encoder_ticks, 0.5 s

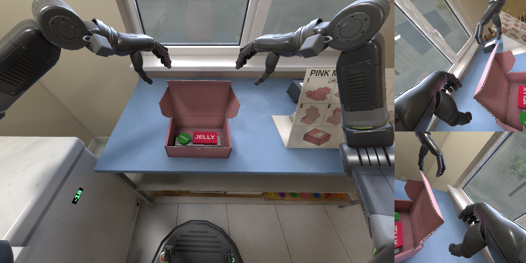R joints 74 35 -26 101 71 -84 1, 565 -146 271, 24 23 -94, 67 67 33, 63, tips 15 8 124, 21 86 125, 4 86 125, -13 86 122, -27 88 109. L joints 98 51 -65 102 89 -58 6, 565 138 271, 24 -24 -94, -66 67 -34, 63, tips 15 -8 124, 21 -86 126, 4 -86 125, -12 -87 121, -28 -89 109. Torso joints 195. Base. Head 2 43. Camera 148 2 493, 63 2 -78, 3 -100 0
2892,2445,1752,3203,2859,1094,2061,63,15,8,124,21,86,125,4,86,125,-13,86,122,-27,88,109,3161,2634,1309,3205,3062,1393,2120,63,15,-8,124,21,-86,126,4,-86,125,-12,-87,121,-28,-89,109,195,0,0,2048,2067,2534

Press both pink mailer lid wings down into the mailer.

2802,2428,1725,3258,2793,1167,2080,63,15,8,124,21,86,125,4,86,125,-13,87,122,-27,89,110,3082,2651,1291,3255,2992,1472,2143,64,15,-7,124,21,-86,126,4,-85,125,-12,-87,121,-28,-89,109,195,0,0,2048,2066,2534
